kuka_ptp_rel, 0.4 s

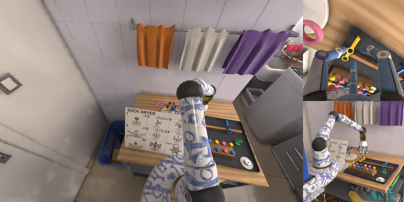R joints -20 56 -47 91 47 56 47, 563 -95 87, -1 1 -100, -1 -100 -1, 41, tips 0 -28 147, 25 14 147, -25 14 147. Torso joints 595. Base. Camera 18 164 797, 66 11 -74, 17 -99 0

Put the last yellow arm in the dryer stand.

PTP_REL {A1 1.20, A2 1.77, A3 1.02, A4 -1.10, A5 1.13, A6 -0.95, A7 0.68}
GRIP(40.6)
